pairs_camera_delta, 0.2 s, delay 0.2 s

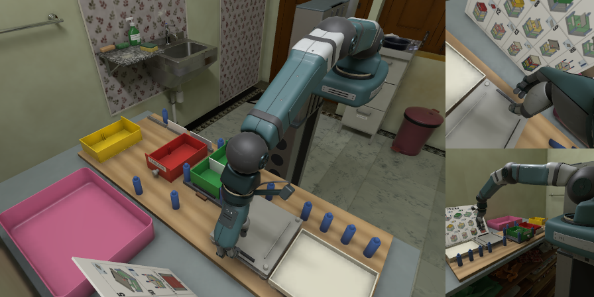R 36 209 609, 22 53 82, -57 75 -33, 23, tips 15 28 124, 24 66 125, 6 66 125. Base. Camera 1486, 2 -78 -63

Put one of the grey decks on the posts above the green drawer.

position x=+1 y=+25 z=+19 rotation rx=+0.0 ry=+0.0 rz=+0.1 grip=+1 thumb thumb_x=+0 thumb_y=+0 thumb_z=+0 index index_x=+0 index_y=+0 index_z=+0 | base forward=+0 left=+0 turn_left=+0.0
